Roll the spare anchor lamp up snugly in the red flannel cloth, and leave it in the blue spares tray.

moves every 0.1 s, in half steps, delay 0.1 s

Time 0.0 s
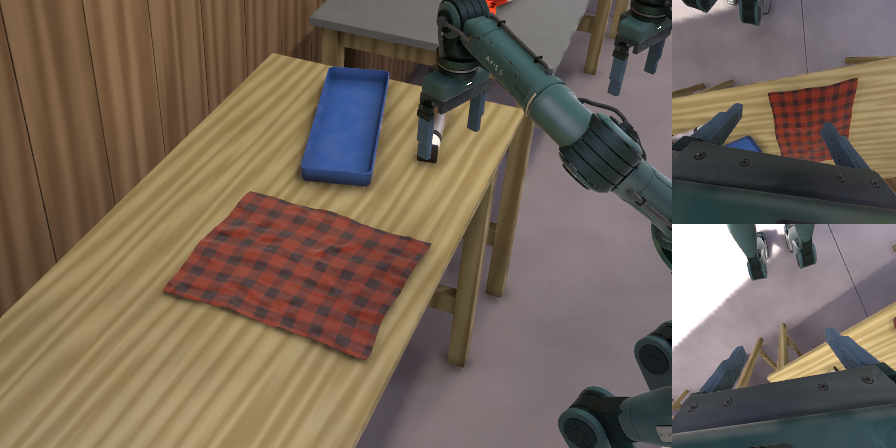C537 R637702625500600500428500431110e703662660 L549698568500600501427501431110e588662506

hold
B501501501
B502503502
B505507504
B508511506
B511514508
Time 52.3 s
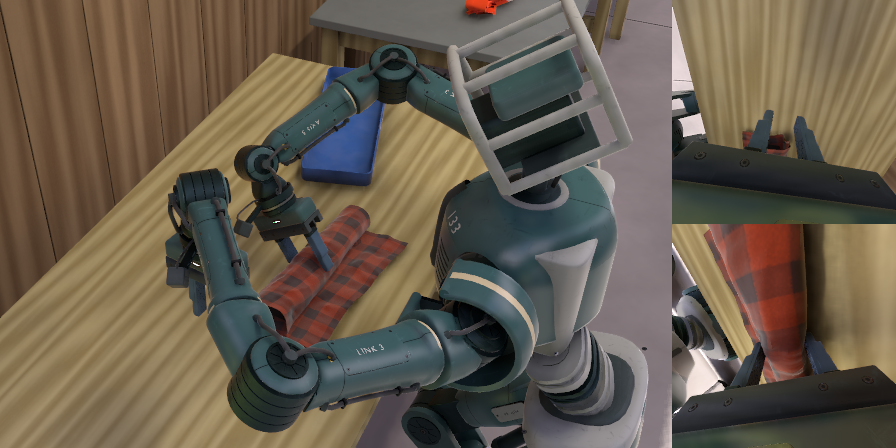C537 R496762560549582471429557542049e528698619 L458729498499600500415499553030e485688428

R504502499503500505490
R502502500507500514490
R498496500514500523490
R498496500518500530490
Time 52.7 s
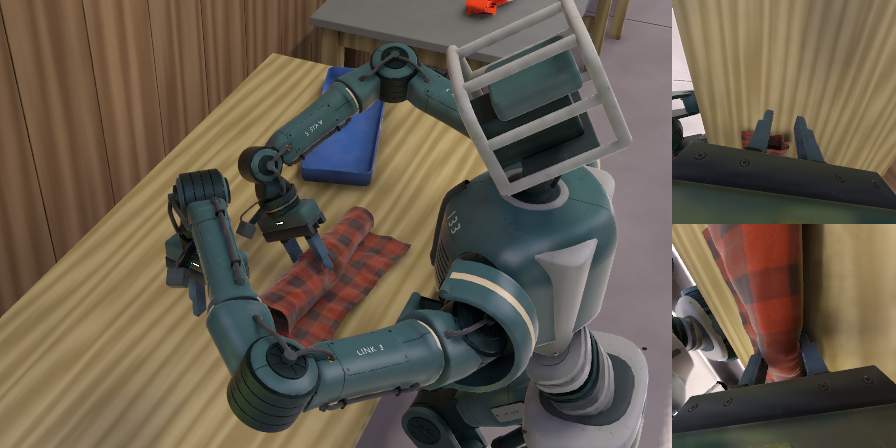C537 R496762560542587475425548544040e529694620 L458729497499600500415499553030e485688428

R498496500520500533490
R500494500519500535500
R500494500517500534500e520446494
R500494500518500532500
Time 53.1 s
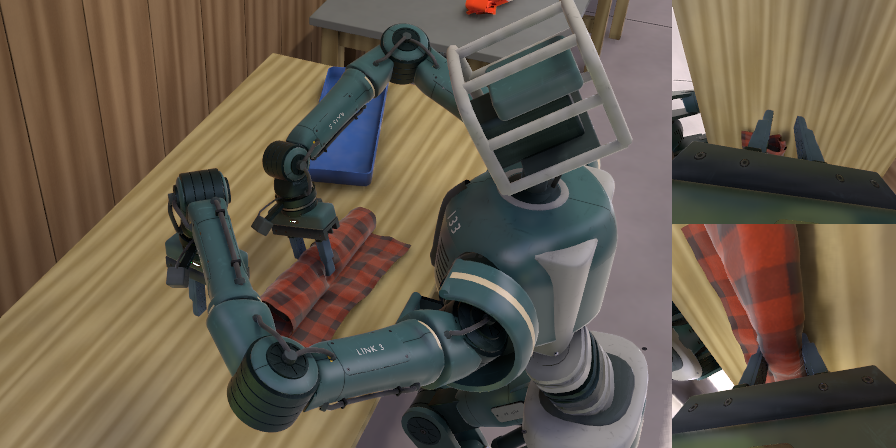C537 R496762560516598490415519550040e533684620 L458729497499600500415499553030e485688428

R500494500520500533500
R500494500520500533500
R500494500519500535500
R498496500518500532500
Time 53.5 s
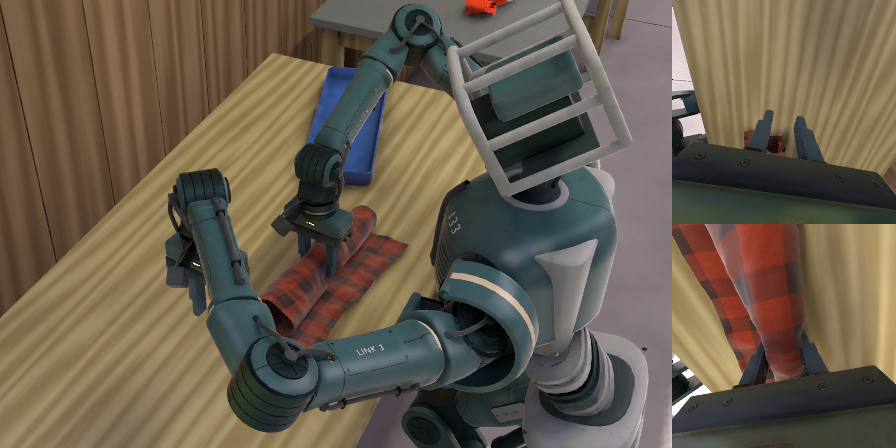C537 R496760560491600505414490550040e536674615 L458729497499600500415499553030e485688428

R498498500518500532500
R500498500520500533500
R500498500519500535500
R500500500517500534500
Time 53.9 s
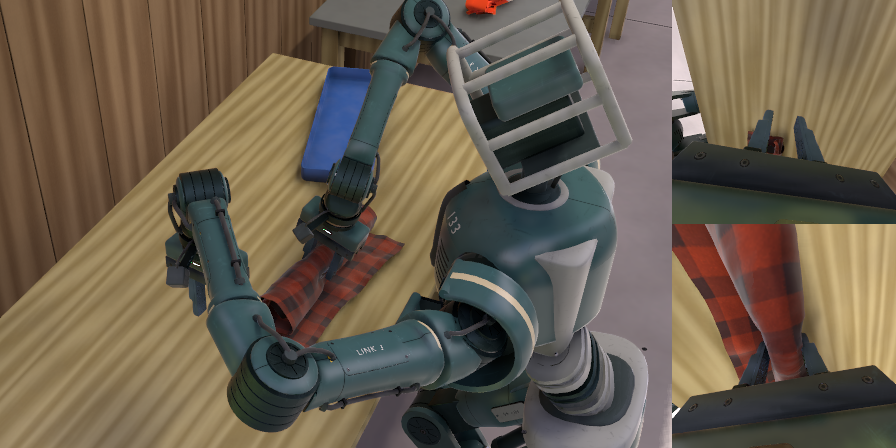C537 R496760560471594517419466548040e537665607 L458729497499600500415499553030e485688428

R500502500518500532500e497470436
R500504500520500533500
R500504500520500533500
R500504500518500532500
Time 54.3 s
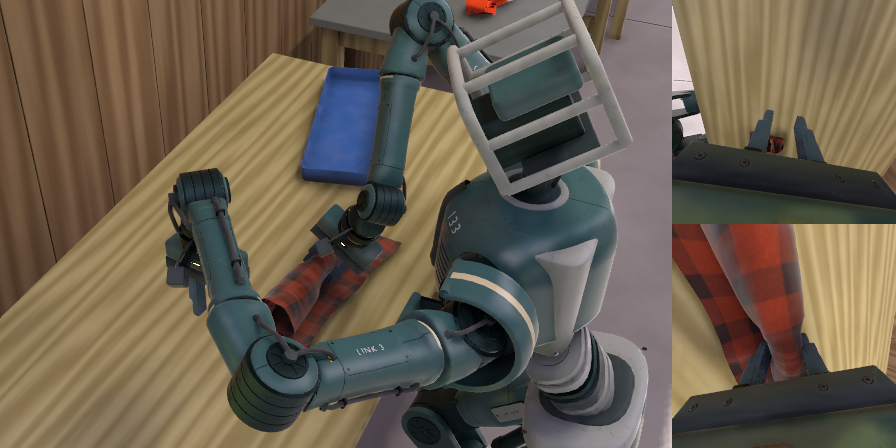C537 R496761560450581529430442541040e535660593 L458729497499600500415499553030e485688428

R500500500510502520500
R500500500
hold
R500500500500500500500
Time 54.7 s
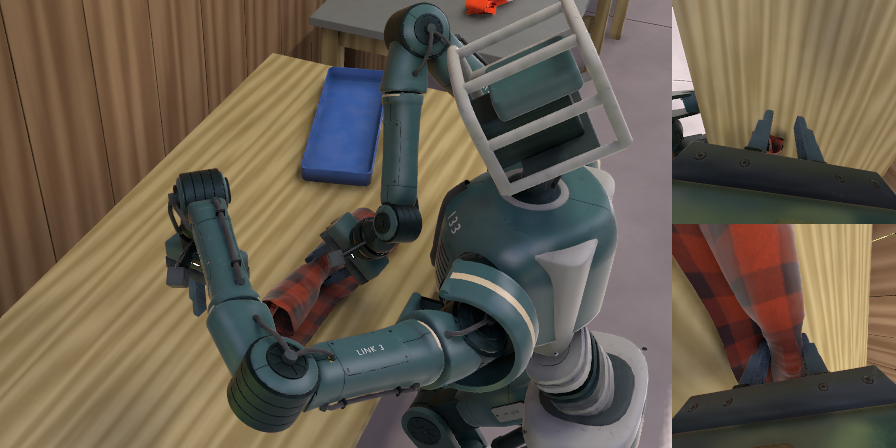C537 R496761560443575533436434538040e534661587 L458729497499600500415499553030e485688428

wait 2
R504500499500500500510
R509498496500500500507
R514496493
R514496491
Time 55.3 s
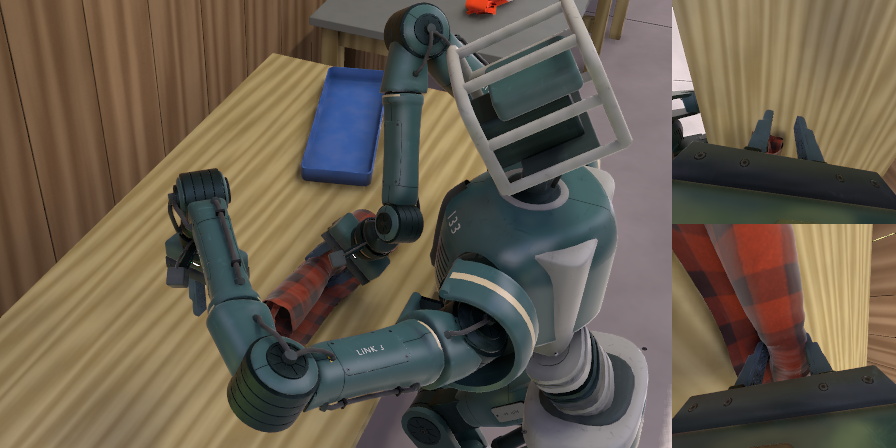C537 R497761559443575533436434538047e534660587 L458729497499600500415499553030e485688428

R511500494
hold
R500500500
hold
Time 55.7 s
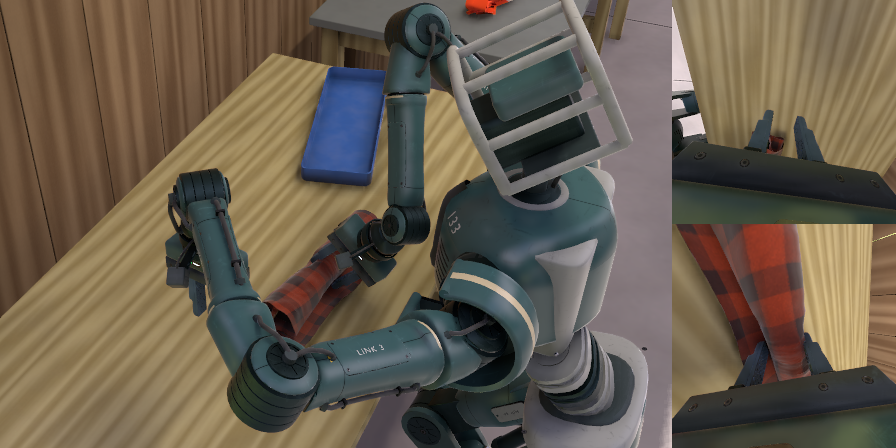C537 R499761558443575533436434538047e534660586 L458729497499600500415499553030e485688428

R500496500500500498521
R505484497493500486500
R509472494485500472500
R507472495479500465500
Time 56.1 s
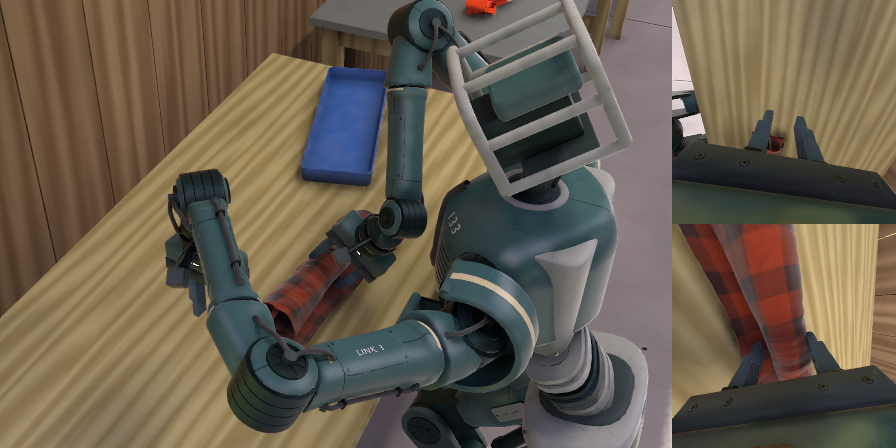C537 R500758558450582530430442541067e537659593 L458729497499600500415499553030e485688428

R502480498479500463500
R495490503479500465500
R491494506479500465500
R488498508481500465500
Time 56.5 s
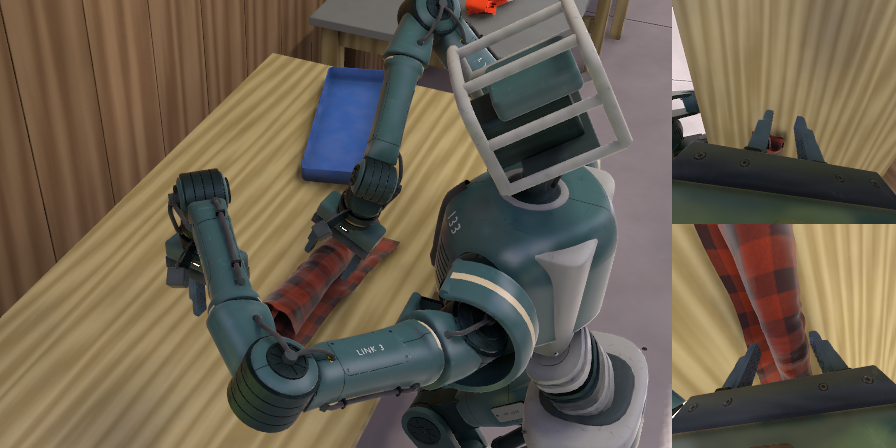C537 R499755558477596513417473549068e540663608 L458729497499600500415499553030e485688428

R486500507481500463500
R486500507481498463500
R486500509481498465500
R488504508481500465500
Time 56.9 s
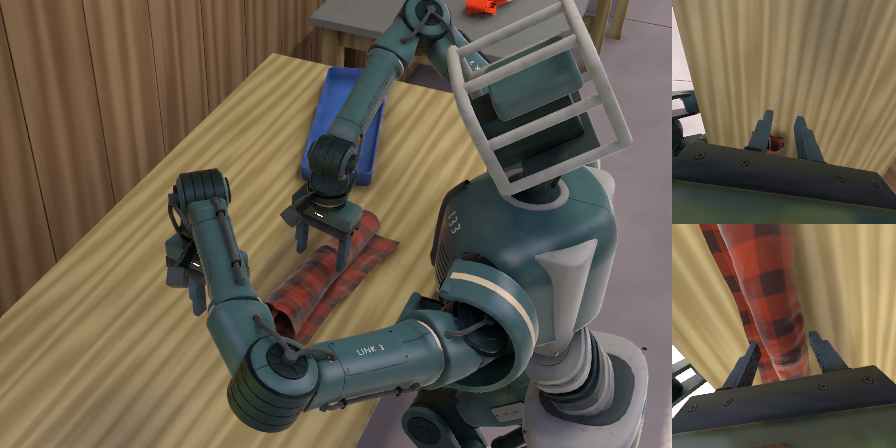C537 R496754560499600501414499551068e538673617 L458729497499600500415499553030e485688428

R493512505481500465500
R495522503481500465500
R500528500481500465500
R505530497479500465500
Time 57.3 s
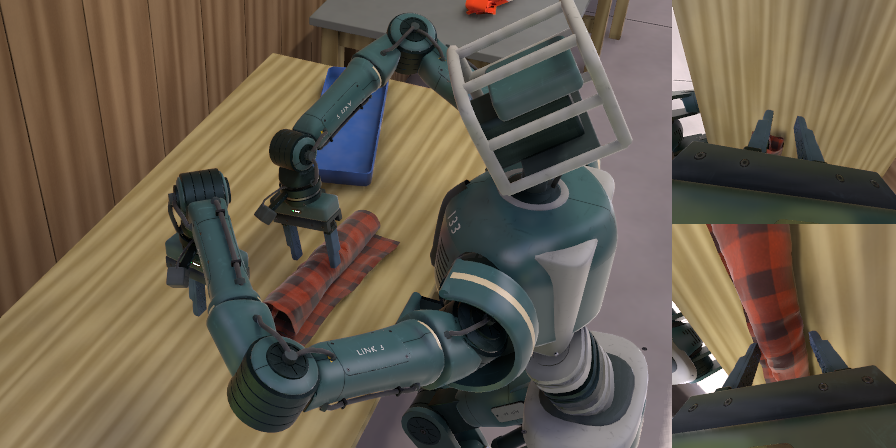C537 R495759560528595484418532548068e533685620 L458729497499600500415499553030e485688428

R509526494480500467500e480548498
R507516495488500479500
hold
hold
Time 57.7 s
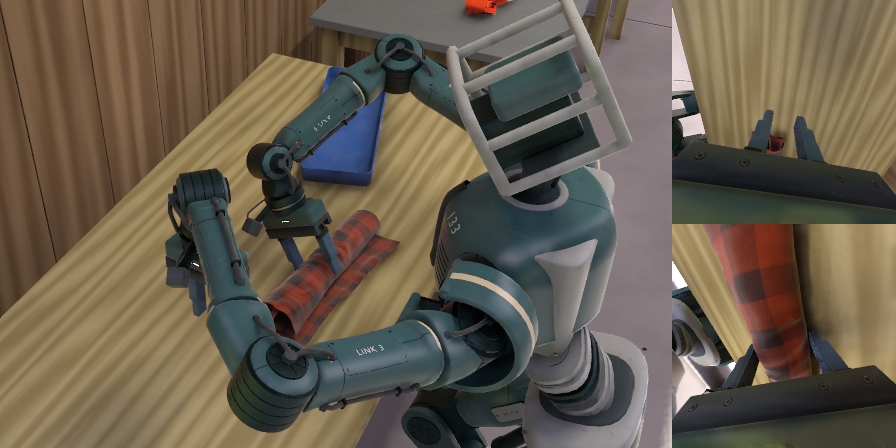C537 R496762559539589477423546545068e530692620 L458729497499600500415499553030e485688428

hold
R509504496493500486460
R518508492487500475460
R516508491488500479460
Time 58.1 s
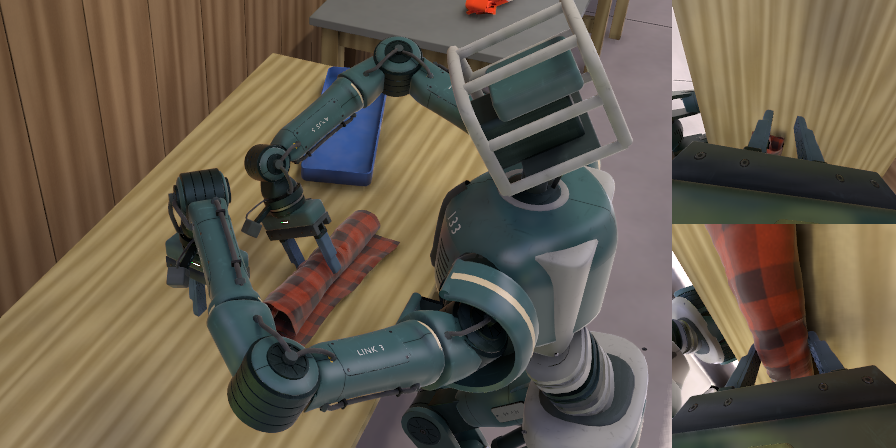C537 R498762559546584473427554543054e529695620 L458729497499600500415499553030e485688428

R509504496495500493490
R503500496503500505490
R500498500509500514490
R500498500514500523490
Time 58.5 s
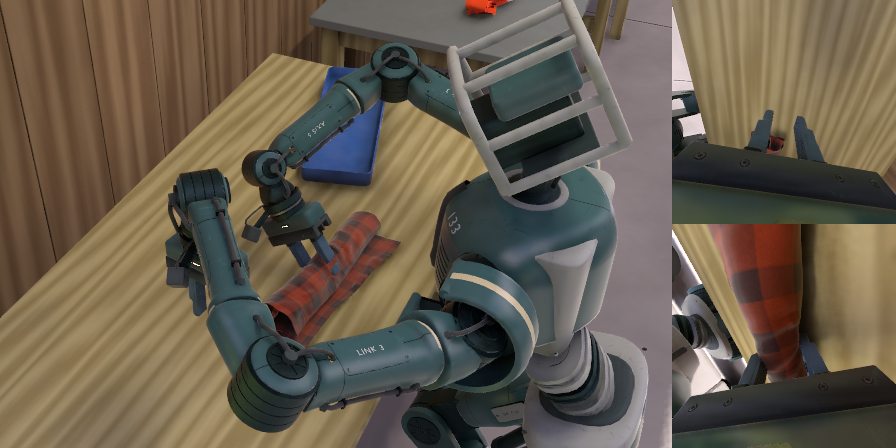C537 R499763558546585473427553543040e529695620 L458729497499600500415499553030e485688428

R500496500516500530490
R498494502518500532490
R498494502519500535500
R500494500519500535500
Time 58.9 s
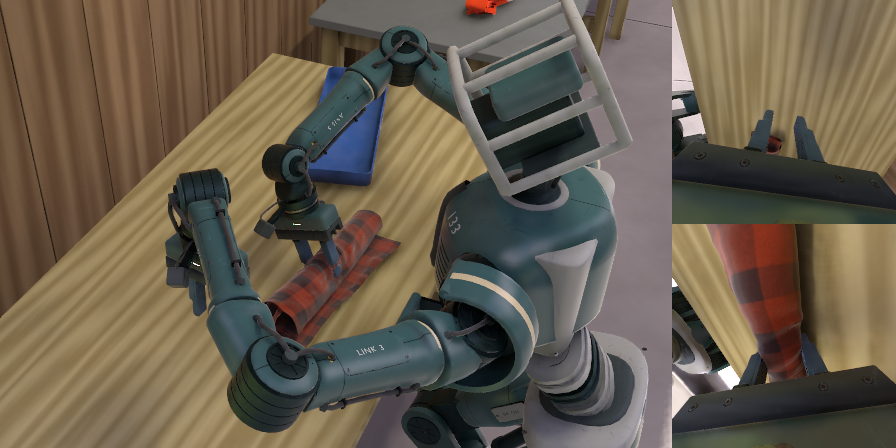C537 R499762558525596485417529548040e533686620 L458729497499600500415499553030e485688428

R500494500520500533500e516444483
R500494500520500533500
R498494500519500535500
R500496500518500532500
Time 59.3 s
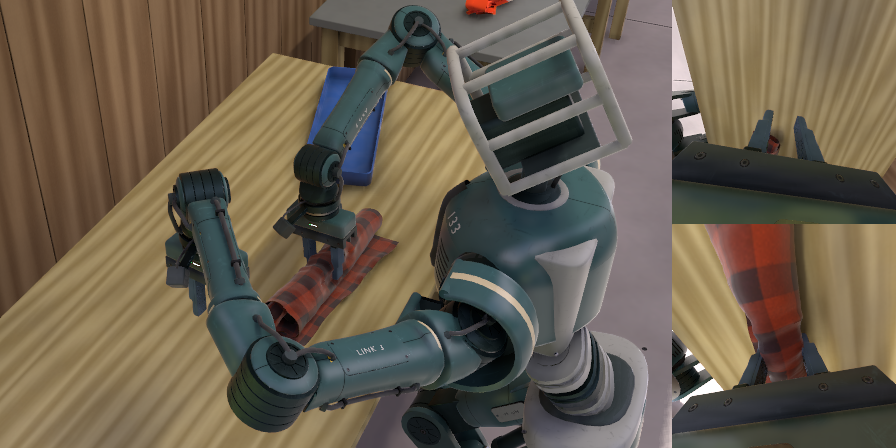C537 R499761558501600500414501551040e536675616 L458729497499600500415499553030e485688428

R500496500518500532500
R500498500518500532500
R500498498519500535500
R500498500520500533500
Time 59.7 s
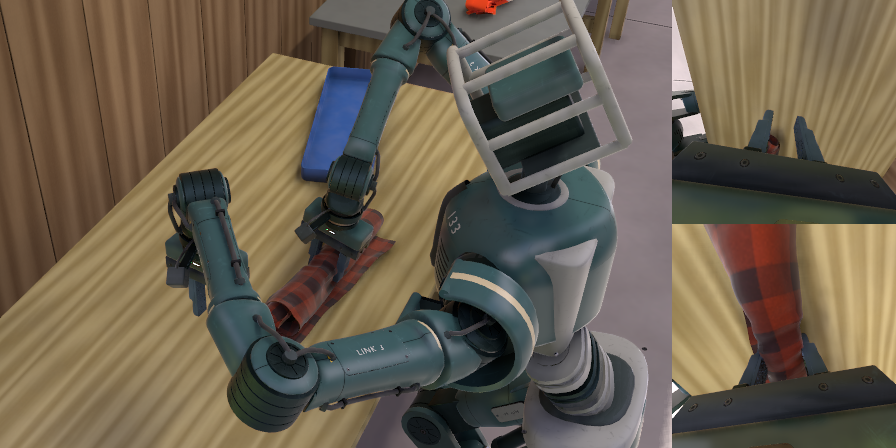C537 R499761558477596513417473549040e538665608 L458729497499600500415499553030e485688428

R500498500520500533500e504462433
R500502500519502535500
R500504500517502534500
R498504500518500532500
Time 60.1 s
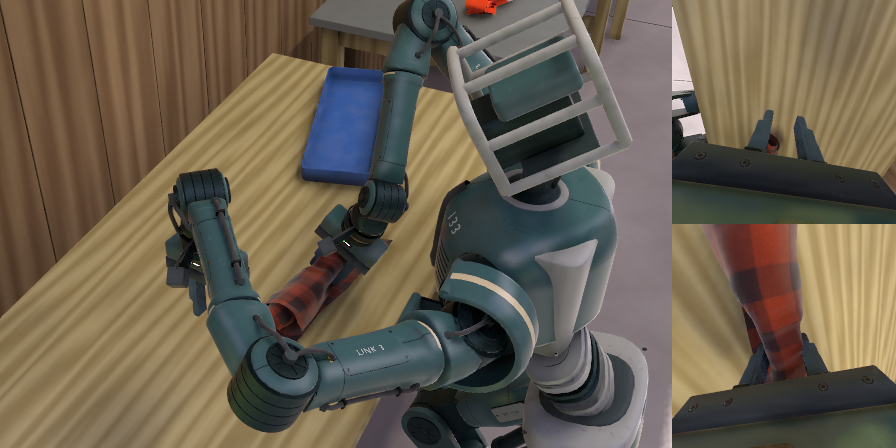C537 R499761558454585527427447543040e537659593 L458729497499600500415499553030e485688428

R498504500518500530500
R500502500512500521500
hold
hold
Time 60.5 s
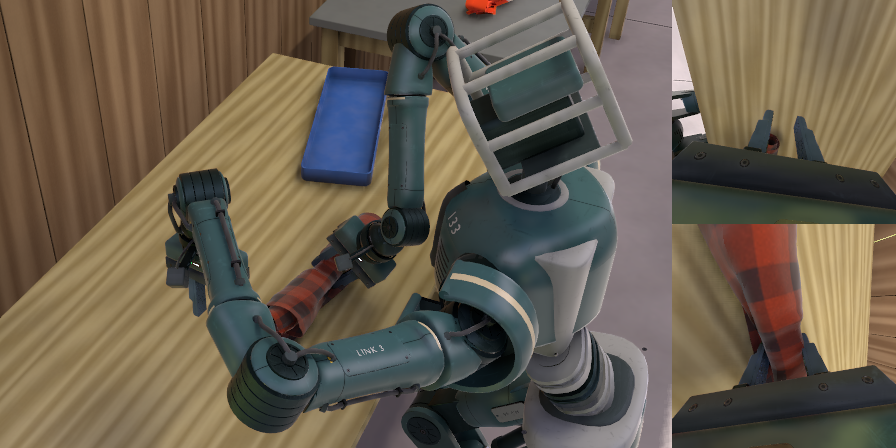C537 R499761558443575534436433538040e535659583 L458729497499600500415499553030e485688428

hold
hold
R505500497500500500510
R509498496500500500507
R514496493
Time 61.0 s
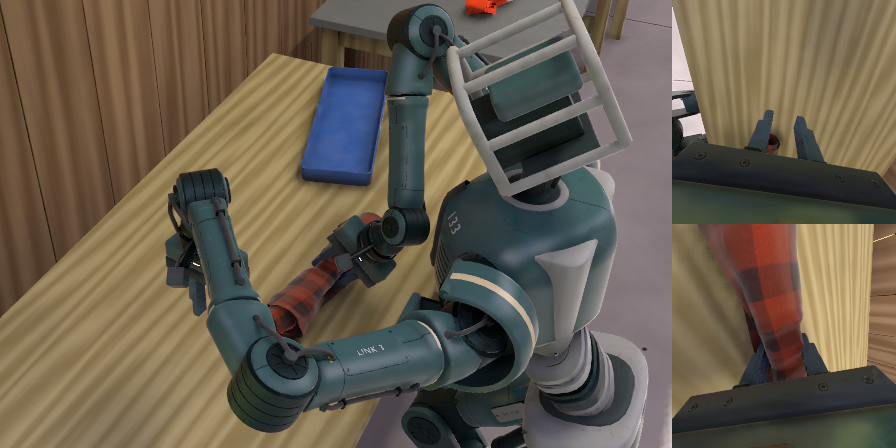C537 R500761557443575533436434538049e535659583 L458729497499600500415499553030e485688428

R516498491
hold
R505500497
hold
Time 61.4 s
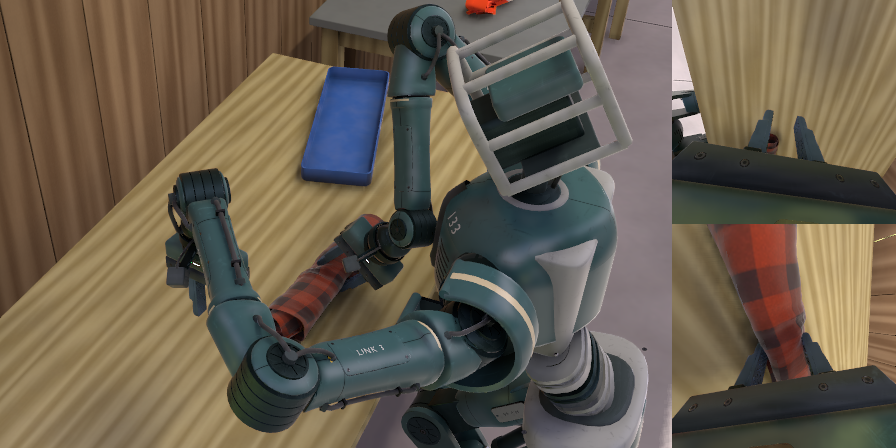C537 R502761556443575534436434538047e535659582 L458729497499600500415499553030e485688428

hold
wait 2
R504484499493500486534
R509470496485500472500e531480566
R505476497480500467500
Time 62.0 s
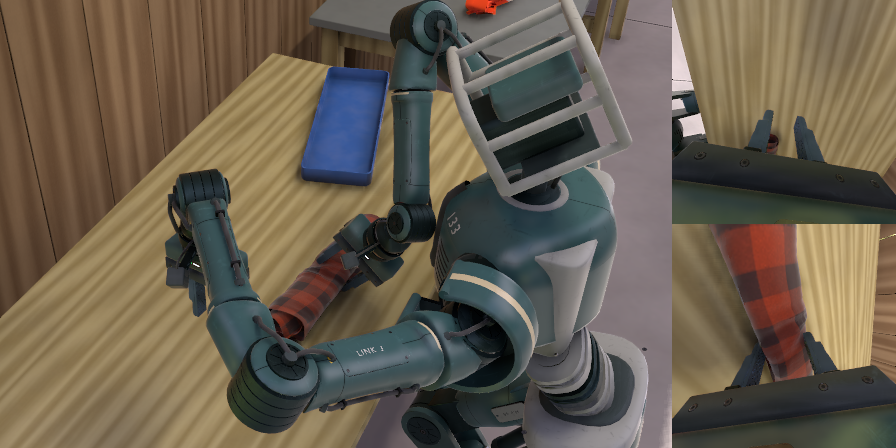C537 R503758556450581530430442541062e538657589 L458729497499600500415499553030e485688428

R500496498479500465500
R493514503479500463500
R491522506481500465500
R490530508485500472500
